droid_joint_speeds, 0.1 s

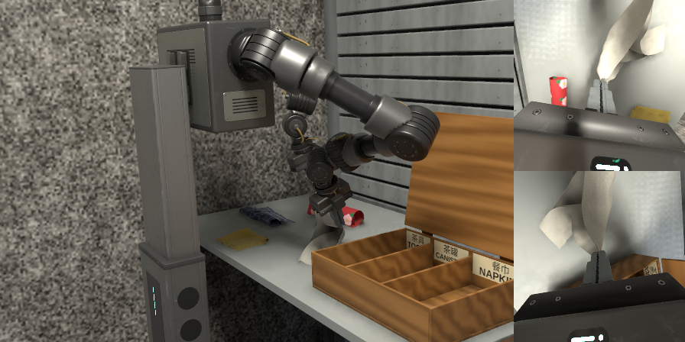R joints 54 39 -111 130 -30 -71 54, 335 -159 132, 43 21 -88, 90 -10 42, 2. L joints 82 2 -115 118 -70 -37 109, 390 29 193, 27 -13 -95, -96 7 -28, 2. Torso joints 929. Base. Camera -636 -1492 639, 46 86 -21, 87 -48 -6

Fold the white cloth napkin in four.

[0.59, -0.21, -0.13, 0.14, -0.87, 0.32, 1.07, 1.00, 0.08, 0.11, -0.01, 0.15, -0.04, -0.13, 0.03, 1.00, -0.001, 0.000, 0.000, 0.00]
